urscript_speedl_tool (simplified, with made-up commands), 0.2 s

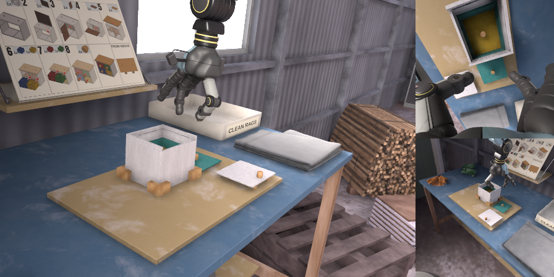R -12 275 963, -9 100 -3, -55 -2 83, 76, tips 0 -34 159, 30 124 157, 0 65 178, -30 125 157. Camera 1246, 3 33 94, 100 -10 0

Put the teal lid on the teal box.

speedl(in_tool([-0.137, 0.116, 0.137, 0.01, 0.16, 0.66]), a=5)
rq_move(148)
set_thumb([0.000, 0.006, -0.001])
set_index([0.000, 0.000, 0.000])
set_middle([0.000, -0.036, 0.000])
set_ring([0.000, 0.000, 0.000])
